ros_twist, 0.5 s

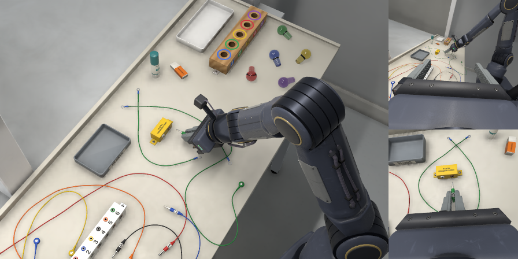R 517 -289 35, 64 0 -77, 0 -100 0, 8. L 430 181 244, 10 -98 -15, -97 -13 20, 110. Camera 188 260 1094, 26 -46 -85, -85 -53 2

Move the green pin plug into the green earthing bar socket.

right_twist: {linear: {x: 0.006, y: 0.043, z: 0.067}, angular: {x: 0.43, y: 0.00, z: -0.32}}
right_gripper: {position: 0.000}
left_twist: {linear: {x: 0.000, y: 0.000, z: 0.000}, angular: {x: 0.00, y: 0.00, z: 0.00}}
left_gripper: {position: 0.110}
